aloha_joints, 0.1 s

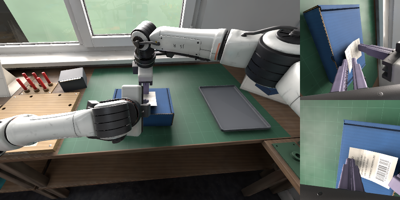R joints 98 7 -99 63 -91 79 -30, 607 -26 854, 24 -1 -97, -97 5 -24, 0. L joints 68 22 -78 123 -155 89 170, 499 -16 879, 74 -25 -62, 63 -6 78, 12. Torso joints 256. Base. Head -5 43. Camera 151 -7 1230, 72 -6 -69, -8 -100 0
[1.188, 0.393, -1.360, 2.153, -2.712, 1.561, 2.970, 0.09, 1.706, 0.118, -1.727, 1.096, -1.596, 1.379, -0.527, 0.00, 0.256, 0.000, 0.000, 0.000, -0.081, 0.758]

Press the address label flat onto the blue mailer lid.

[1.217, 0.533, -1.270, 2.230, -2.510, 1.476, 2.830, 0.40, 1.732, 0.145, -1.722, 1.175, -1.590, 1.401, -0.477, 0.03, 0.256, 0.000, 0.000, 0.000, -0.082, 0.758]
